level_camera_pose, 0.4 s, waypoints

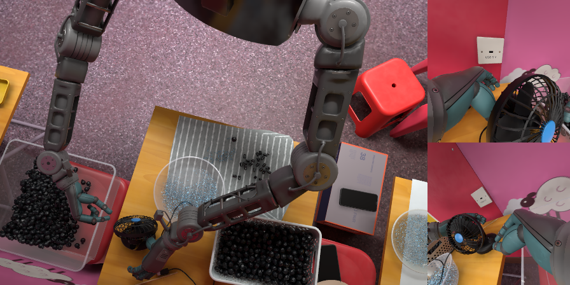R -315 1090 50, 87 42 -25, -28 0 -96, 0, tips 15 38 124, 16 56 125, 6 44 74, -10 40 66. L -216 1091 -62, -64 77 7, 26 12 96, 75, tips 15 -2 125, 21 -92 125, 4 -92 126, -13 -92 122. Base. Camera 1150, 1 97 24, 100 -1 0
R421773263587542475472500404000t500500500i500500500m500500500r500500500 L446773234436577507526512596075t500500500i500500500m500500500r500500500 B500500500

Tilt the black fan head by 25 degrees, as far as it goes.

R421772263587543475472500404000t500499501 L445777234436577510530513594075i500501500r500499500 B500500501
